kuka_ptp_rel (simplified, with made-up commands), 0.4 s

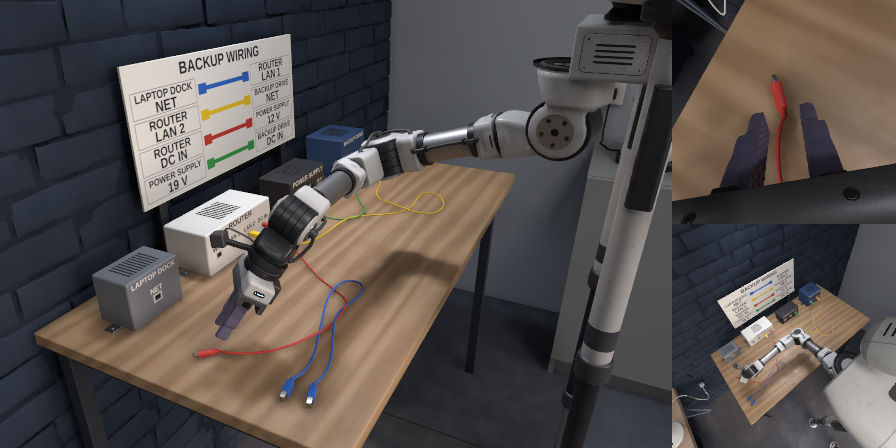R joints 9 72 -92 103 -137 72 59, 688 423 54, 44 37 -82, 64 -77 -1, 26. Torso joints 667. Base. Camera 175 995 597, 42 -80 -43, -89 -46 -1

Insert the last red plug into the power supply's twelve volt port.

PTP_REL {A1 -1.42, A2 -0.78, A3 -0.77, A4 -4.33, A5 0.24, A6 -4.25, A7 -3.98}
